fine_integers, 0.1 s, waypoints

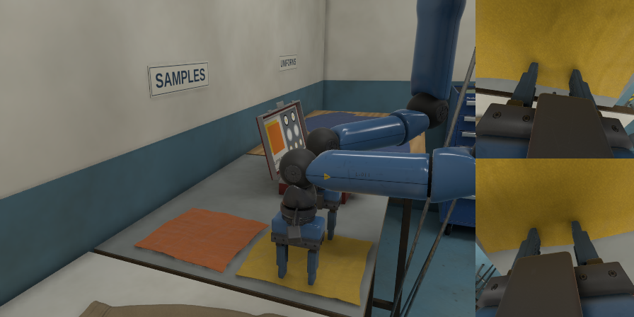R 320 -21 19, 1 0 -100, 99 -13 0, 50. L 345 170 19, 0 0 -100, -99 13 0, 50. Base. Camera 257 830 457, 29 -92 -28, -96 -29 -3
32041,-2084,1946,23642,20677,100,5028,34503,17037,1918,-20686,23626,8,4998,0,0,0

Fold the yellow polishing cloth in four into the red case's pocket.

32050,-2082,1521,23707,20603,103,5028,34508,17044,1258,-20687,23627,11,4998,8,6,-2
